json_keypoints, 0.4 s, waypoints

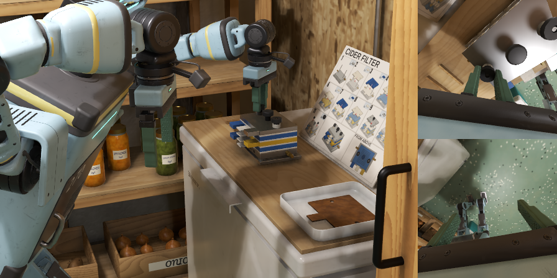R 354 -247 302, 0 0 -100, 0 -100 0, 110. L 452 522 131, 0 0 -100, -40 -92 0, 26. Base. Camera 648 -1357 748, -17 92 -35, 98 17 -3
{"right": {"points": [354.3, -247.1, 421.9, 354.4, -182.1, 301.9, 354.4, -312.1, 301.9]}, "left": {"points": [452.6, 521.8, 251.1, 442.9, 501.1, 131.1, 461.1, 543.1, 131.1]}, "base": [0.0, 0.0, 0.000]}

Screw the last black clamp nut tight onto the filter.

{"right": {"points": [354.4, -247.1, 422.0, 354.5, -182.1, 302.0, 354.4, -312.1, 302.0]}, "left": {"points": [453.5, 522.1, 251.3, 442.3, 520.0, 131.4, 461.9, 524.0, 131.2]}, "base": [0.0, 0.1, 0.000]}
